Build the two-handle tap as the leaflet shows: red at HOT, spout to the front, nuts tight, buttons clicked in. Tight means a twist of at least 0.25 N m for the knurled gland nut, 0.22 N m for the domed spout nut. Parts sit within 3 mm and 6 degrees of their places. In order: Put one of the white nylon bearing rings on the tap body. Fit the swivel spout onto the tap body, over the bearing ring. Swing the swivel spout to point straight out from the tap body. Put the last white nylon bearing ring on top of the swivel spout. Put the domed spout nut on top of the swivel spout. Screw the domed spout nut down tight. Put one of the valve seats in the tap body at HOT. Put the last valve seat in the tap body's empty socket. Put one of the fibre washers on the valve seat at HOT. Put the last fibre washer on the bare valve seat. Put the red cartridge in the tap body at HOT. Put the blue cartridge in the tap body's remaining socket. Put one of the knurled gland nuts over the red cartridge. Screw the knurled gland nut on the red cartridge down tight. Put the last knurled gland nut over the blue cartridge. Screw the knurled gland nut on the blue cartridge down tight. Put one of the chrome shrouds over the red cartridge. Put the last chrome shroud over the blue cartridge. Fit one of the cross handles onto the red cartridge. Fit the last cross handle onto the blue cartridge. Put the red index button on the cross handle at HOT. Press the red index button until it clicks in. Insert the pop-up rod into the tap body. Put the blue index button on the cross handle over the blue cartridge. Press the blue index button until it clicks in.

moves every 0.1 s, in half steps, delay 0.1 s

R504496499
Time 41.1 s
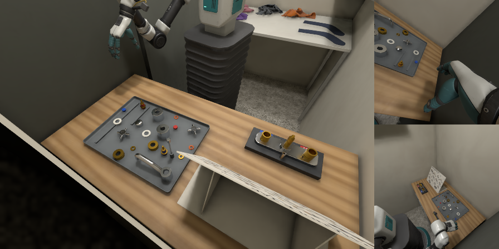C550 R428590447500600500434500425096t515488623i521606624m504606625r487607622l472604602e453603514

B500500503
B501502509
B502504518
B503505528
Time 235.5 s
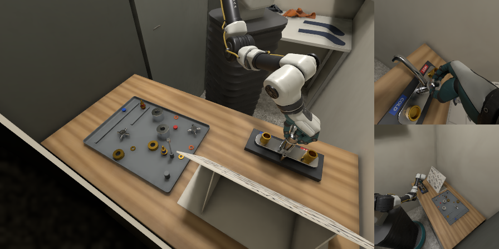C550 R586616338500600500590500456025t515527624i524567625m506568625r490541557l478541552e551580423

R501496504500522500500t503530489i498486496m499485494r500501499l500501499
R501496502500522500500t505533487i498485495m499483493r499502499
R501496502500522500500
R503496501498524501500t507532487i497485495
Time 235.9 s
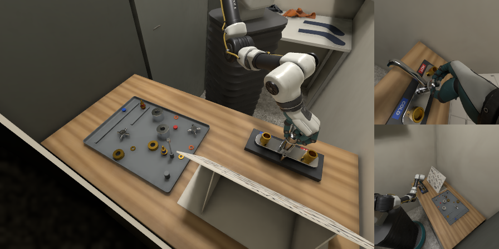C550 R586616338500600500582500443024t513528624i525566625m505567625r490542556l478542551e552582426

R503496501498524501500
R503496501500522500500
R500496500500522500500t511532487
R500496500500522500500
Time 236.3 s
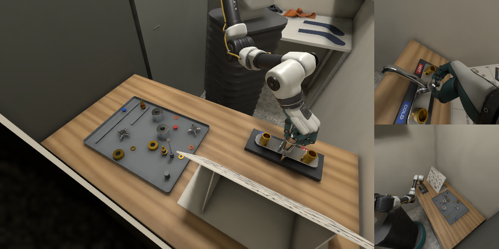C550 R586616338500600500571500430023t510528624i525565625m505567625r490543556l478542551e554585429

R500494500498518501500
R501496502500494500500t514532487
hold
hold
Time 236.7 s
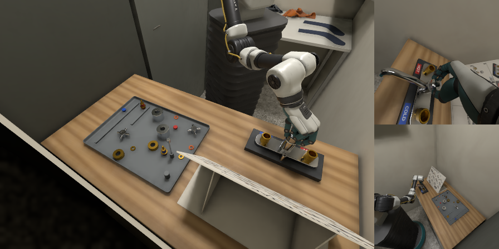C550 R586616338500600500570500429023t510528624i525565625m505567625r490543556l478542551e554585430

hold
Rt514532487i496485495
Rt509520494i497491497m500490496
Rt502504500i499498500m500498500
Rt500498500i500502500m500502500
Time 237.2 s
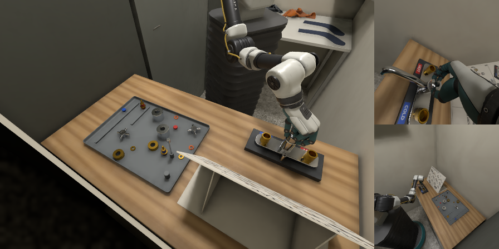C550 R586616338501600500571500430025t511527624i525566625m505568625r490543556l478542551e554585429

Rt500497500i500504500m500503500
Rt501492500i500508500m500508500r500499501l500499501
Rt503490500i499511500m501509500r500499502l500500503
Rt503493500i499506500m501505500r500498506l500499503
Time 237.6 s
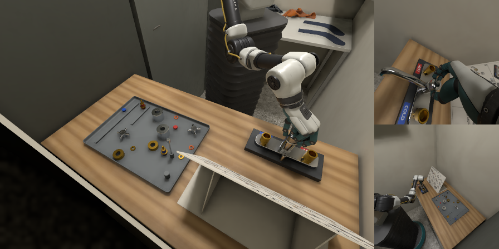C550 R586616338500600500571500429036t511522624i525572625m505574625r490542556l478541552e554585430

Rt503497500i499502500r500499504l501498506
Rt502500500i499499500r501498504
Rr501498503l500500503
R501492504r500499503l500500502
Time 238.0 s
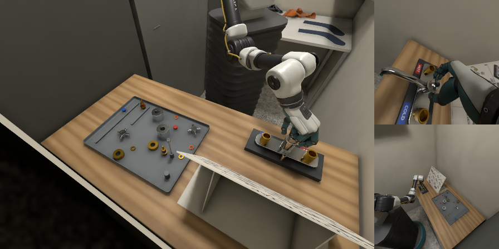C550 R586616338500600500571500429045t515517624i524576625m506577625r490540562l478539557e554585430

R501484504
R501478502r500501503
R503476501r500501501l501500501
R501480502r500501501
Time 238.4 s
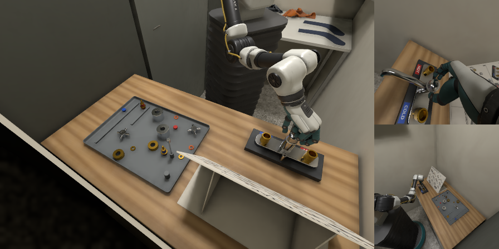C550 R586613338500600500571500429045t515517624i524576625m506577625r490540566l478539559e554585429

hold
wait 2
Ri500501500
Rt500495501i499507501m500491496
Rt500485502i496517502m499475482
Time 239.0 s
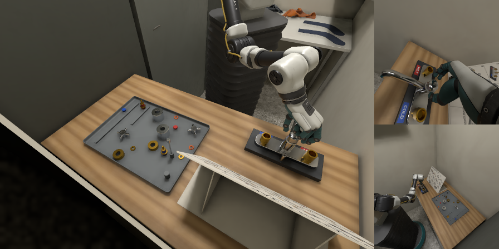C550 R586612338501600500571500429045t515517624i524576625m506577625r490540566l479539560e554584429

Rt500477500i494524500m499471466
Rt500477498i493521497m500478457
Rm501490472
Rm501498485
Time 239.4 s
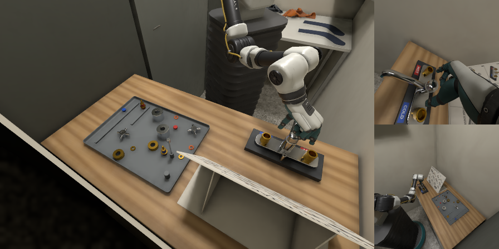C550 R586612338500600500571500429063t515495625i518601625m505546591r490540566l479539560e554584429

Rm501500495
Rm500501496
R501492504t500509501i499496501m500500498
R499480503
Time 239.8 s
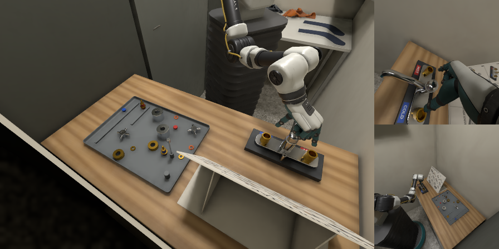C550 R586612338500600500571500429071t515488623i516606624m506544575r490540566l479539560e554584429

R492470503498498501500t500508501i500496501
R484468501496496501500t500506500i500493500
R470474504494494502500t500506500i500493500
R454478503493492505500t500505500i500494500
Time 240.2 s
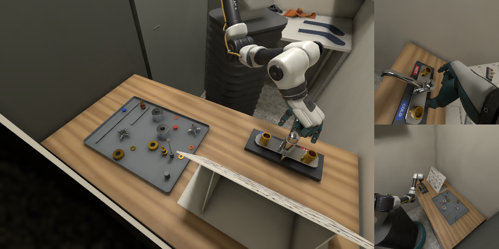C550 R584608338500600499572499430058t515498624i515599625m506544574r490540566l479539560e553584428

R444482504491488505500t500506500i500494500
R437486503489486506500t500506500i500493500
R432492505489486504500t500505500i500494500
R432496505489486504500t500505500i500494500
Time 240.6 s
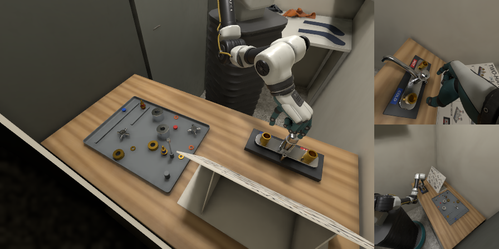C550 R572605338497600492577497437044t515507624i515589625m506544574r490540566l479539560e540586428

R432496505487486506500t500504500i500494500
R431496503487486506500t500504500i500494500
R429496503489486506500t500504500i500494500
R429496503489486506500i500495500
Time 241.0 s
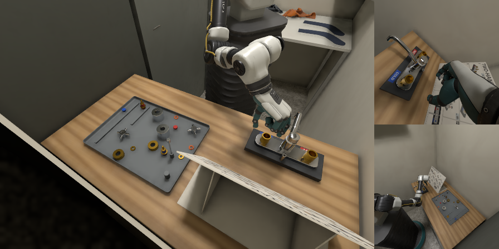C550 R559605338494599484583496444037t515511624i515582625m506544574r490540566l479539560e529587430

R429498503489486506500t500503500i500495500
R429498503489484506500t500503500i500495500
R429496503489484504500t500504500i500496500
R432496505487486505500t500504500i500496500
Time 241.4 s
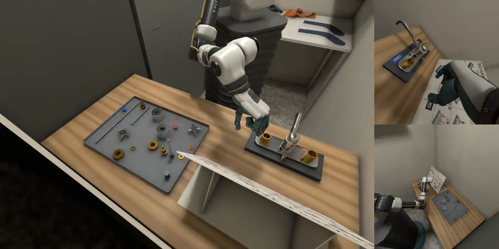C550 R542605338493596475589495455029t515515624i515575625m506543574r490540566l479539560e509583433

R430498505487486506500t500504500i500496500
R430498505489486506500t500504500i500496500
R429496503489486506500t500504500i500496500
R429498503489486506500t500504500i500496500
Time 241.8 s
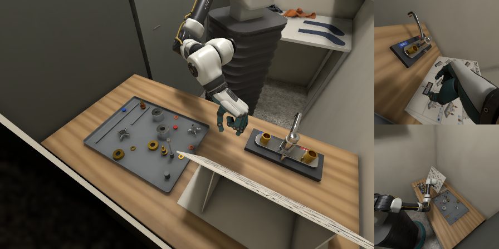C550 R530605338492594467593495463023t515519624i515571625m506543574r490540566l479539560e497579436

R431498503487486506500t500504500i500496500
R429498503487486505500t500504500i500496500
R429498503487486505500t500504500i500496500
R429500503489486506500t500504500i500496500
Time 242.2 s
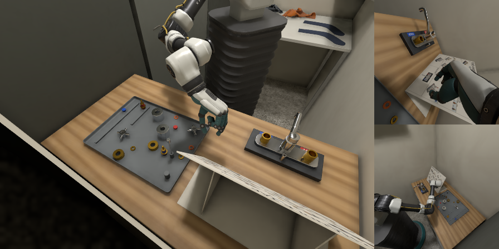C550 R513605338492590457596496474015t515525624i515566625m506543574r490540566l479539560e480567441

R431506503489486506500t500505500i500496500
R437518503489486506500t500505500i500496500
R444530502491488505500t500505500i500495500
R450538502493490505500t500504500i500495500
